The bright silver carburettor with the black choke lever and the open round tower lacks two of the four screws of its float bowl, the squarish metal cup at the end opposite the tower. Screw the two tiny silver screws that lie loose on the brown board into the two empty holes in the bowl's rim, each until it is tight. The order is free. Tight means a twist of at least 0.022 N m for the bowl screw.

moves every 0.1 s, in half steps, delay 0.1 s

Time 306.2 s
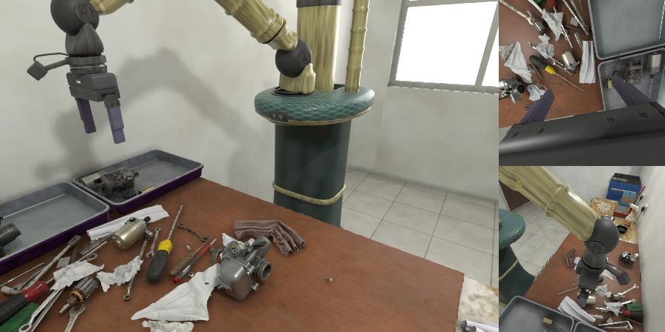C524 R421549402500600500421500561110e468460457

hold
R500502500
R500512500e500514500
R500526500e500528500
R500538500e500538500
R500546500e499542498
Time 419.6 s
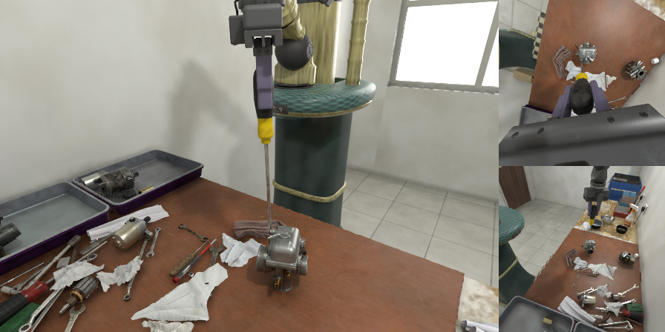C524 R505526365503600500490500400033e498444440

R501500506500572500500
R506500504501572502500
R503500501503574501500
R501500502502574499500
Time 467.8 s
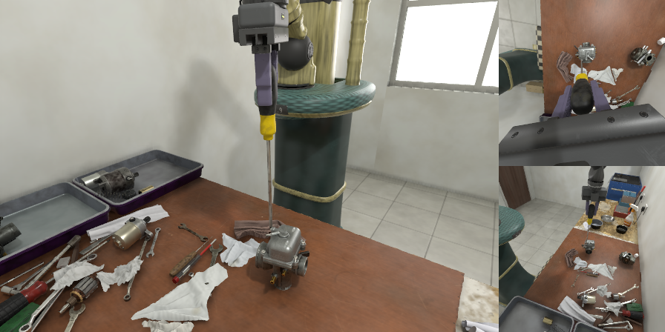C524 R506525367503600499483499401033e505440442

R502498504496388502500
R503498501496386502500
R504500500497386504500
R504500500497390504500
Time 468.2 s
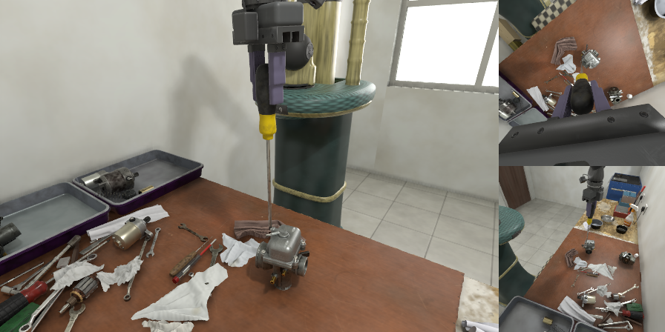C524 R506525368502600499564497423033e498442443

R502498499498410501500
R501498497500434500500
R500500500500466500500
hold
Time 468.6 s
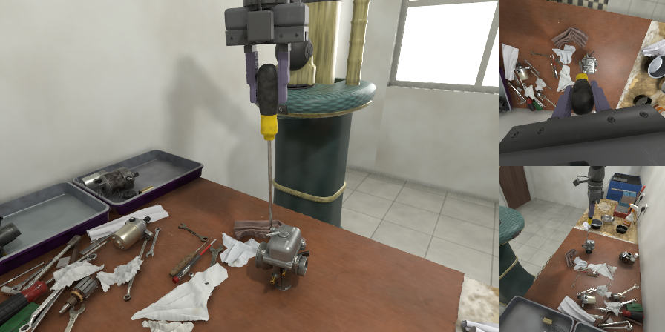C524 R506526367502600499596498474033e493445442

R501498502500498500500
hold
R499498498
hold
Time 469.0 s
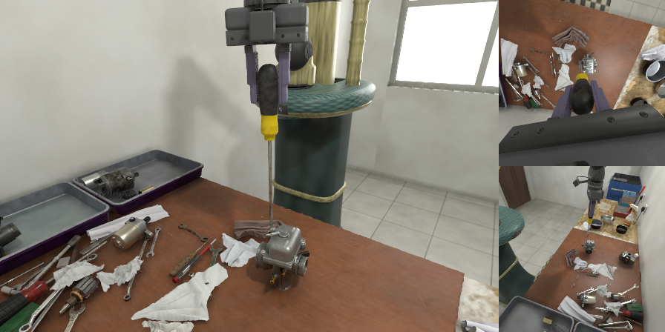C524 R506526367502600499597498476033e493445442

hold
R502502499
R504504498500504500500
R503504501500516500500
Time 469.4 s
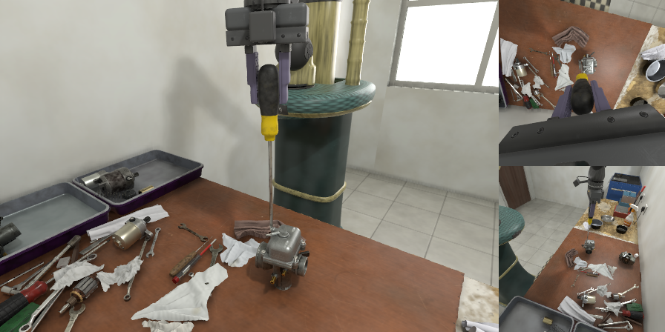C524 R507526367502600499597498475033e493445442

R502504504500532500500
R504500505500550500500
R502500499502566499500
R496500500501574497500
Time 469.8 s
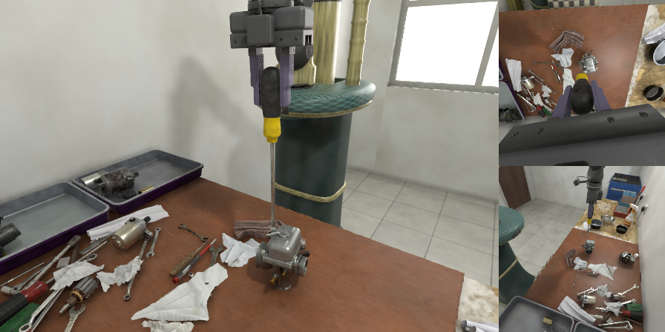C524 R508526367502600499585498448033e495444442

R491500500501574497500
R495500498502574499500
R499500498503574501500
R499500498503574501500
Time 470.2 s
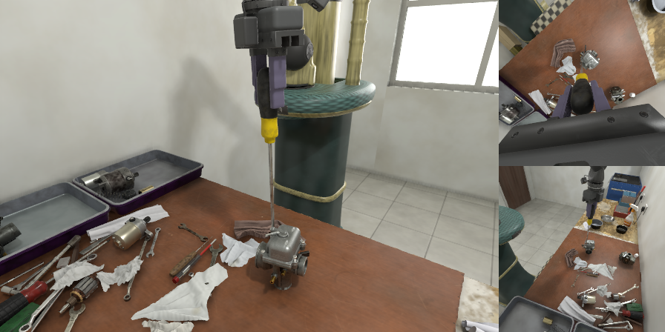C524 R506527367504600499544498410033e499442442

R504500503501574502500
R501500497503572501500
R502500499503572501500
R502500499503572501500
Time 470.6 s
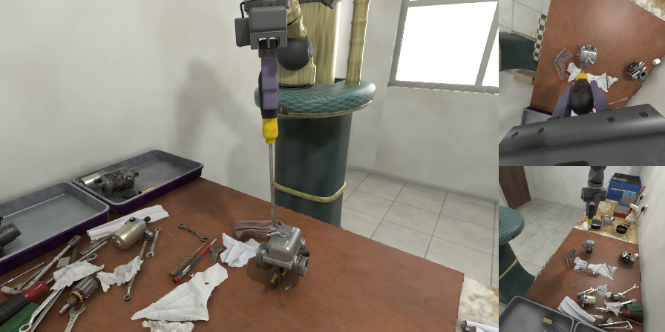C524 R507527367503600499489499401033e504441441

R496502502502574499500
R498500501502574499500
R498500501502572499500
R505500502501574502500
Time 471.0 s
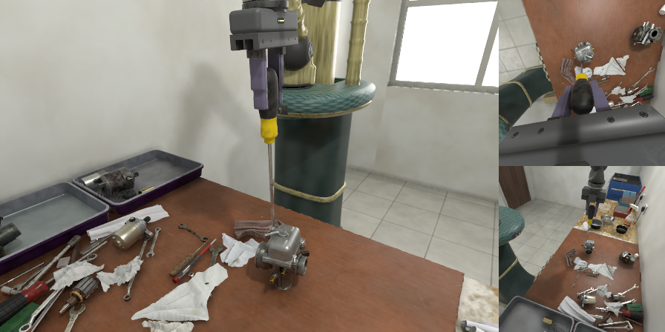C524 R506527367503600499437501422033e508439441

R500500500503574501500
R496500497504574498500
R500500500502572499500
R503500501503574501500
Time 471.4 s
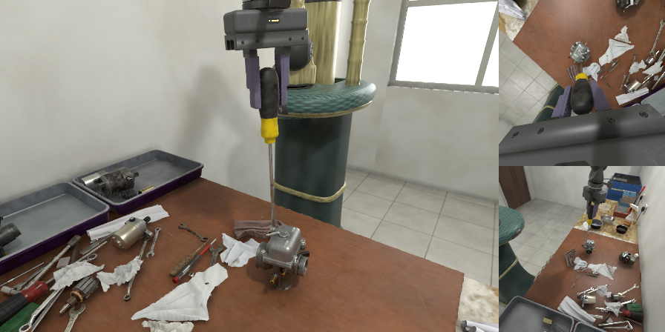C524 R506527367503600499405503468033e512439440

R502500499503574501500
R498500501502574499500
R498500501502572499500
R498500501502574499500
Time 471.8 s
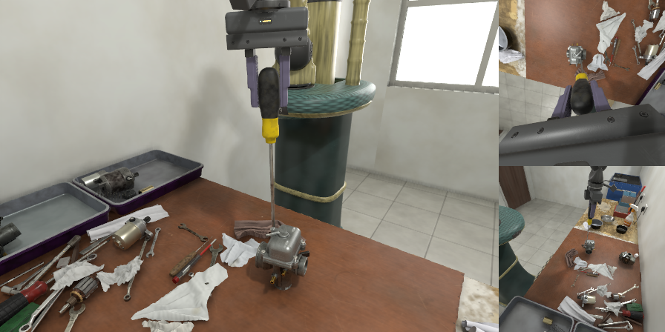C524 R506527367503600499403503523033e517438439

R498500501502574499500
R496500502502574499500
R496500502502572499500
R502500499503572501500
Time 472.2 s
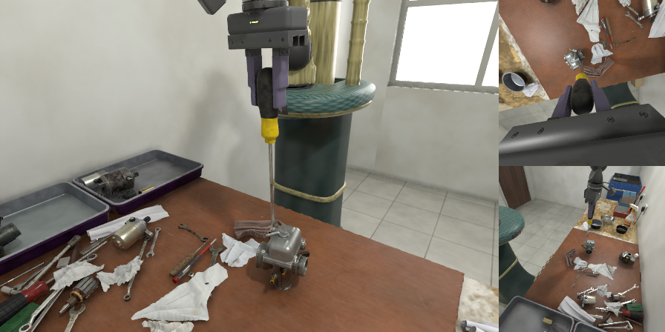C524 R506527367503600499426503567033e520438438

R503500501503574501500
R502500499503574501500
R503500505500574500500
R501500502502574499500
